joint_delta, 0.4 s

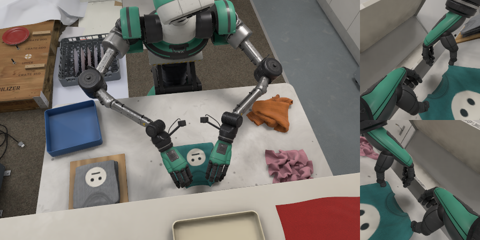R joints 95 38 -82 88 47 -39 40, 715 -61 76, 32 15 -93, 84 41 36, 52, tips 15 14 124, 21 82 126, 4 81 125, -13 80 122, -28 83 109. L joints 85 36 -70 88 47 -43 30, 710 51 74, 31 -16 -94, -82 45 -35, 51, tips 15 -14 125, 21 -80 125, 4 -81 125, -12 -80 121, -27 -81 109. Torso joints 121. Base. Camera 1088 -146 1093, -52 9 -85, 14 99 2

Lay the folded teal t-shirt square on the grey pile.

R546459477412741419280494t500502500i500495499m500496499r500498500l500496500 L553454478400688400323495t500497500i500504500m500503500r500502500l500501500 B500500500
